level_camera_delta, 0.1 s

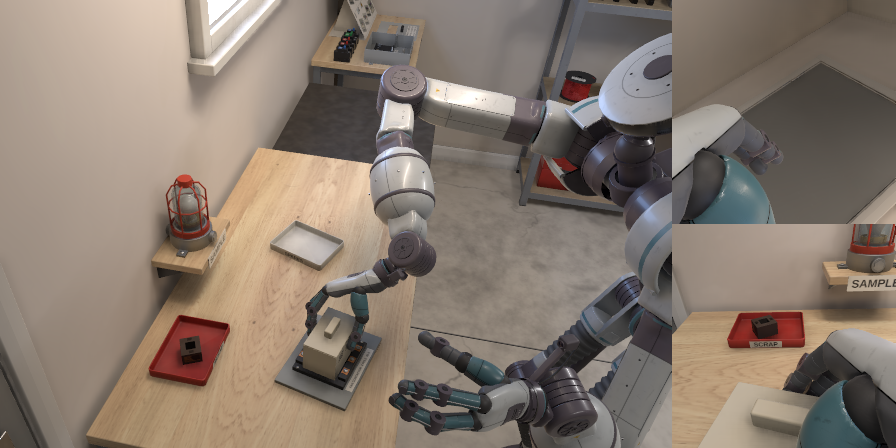R 42 985 876, -22 84 -49, -91 0 41, 71, tips 22 12 153, 30 104 155, 6 104 154. L 151 660 535, -90 -18 40, 34 27 90, 119, tips 21 14 152, 30 -130 154, 6 -130 154. Camera 1952, 3 61 79, 100 -5 0

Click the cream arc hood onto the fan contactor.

R499522498500501500485t502541492i499473496m500484497 L498502499500500500500t500500500
